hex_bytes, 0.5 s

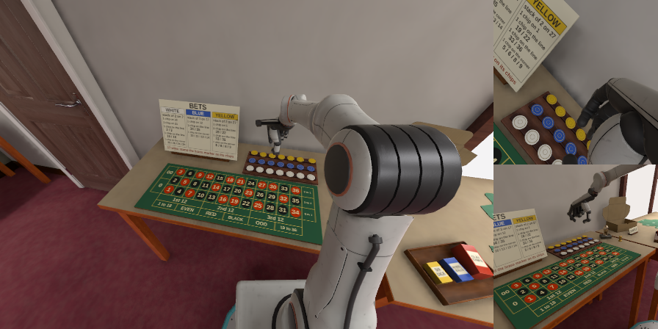R 122 522 671, 1 100 -1, -9 1 100, 30, tips 23 30 158, 23 102 157, 9 62 106, -14 57 93, -30 56 84. Base. Camera 739, 0 69 73, 100 0 0

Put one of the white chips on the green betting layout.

A47A5383780D80A7D8C9D800800800800800800800800800800800800800800800800800800
